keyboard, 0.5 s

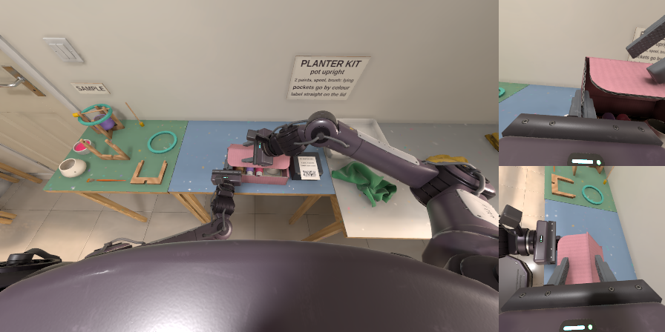R -12 489 360, -60 72 35, 7 -39 92, 50. L -82 568 395, 5 -4 100, 100 -1 -5, 2. Base. Head 0 58. Camera 684, 0 85 53, 100 0 0

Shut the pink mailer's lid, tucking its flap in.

L> z12
